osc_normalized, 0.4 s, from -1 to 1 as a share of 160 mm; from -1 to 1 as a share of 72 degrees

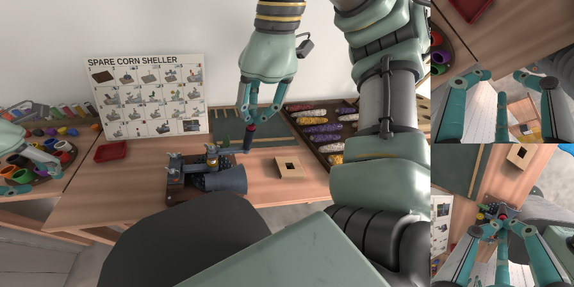R 304 -202 241, 0 1 -100, -93 37 0, 0, tips 0 -7 148, 7 5 148, -7 5 148. L 395 267 148, 1 0 -100, -27 -96 -1, 45, tips 0 30 146, 27 -15 147, -26 -16 146. Base. Head -22 47. Camera 98 -30 430, 63 -26 -73, -37 -93 0

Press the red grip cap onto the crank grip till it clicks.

[-0.007, 0.000, -0.051, 0.000, 0.000, 0.000, 1.00, 0.000, 0.013, -0.005, -0.008, -0.005, -0.007, 0.020, -0.015, -0.006, 0.000, 0.000, 0.000, 0.000, 0.000, 0.000, 0.37, 0.000, 0.000, 0.000, 0.000, 0.000, 0.000, 0.000, 0.000, 0.000, 0.000, 0.000, 0.000, 0.000, 0.000]
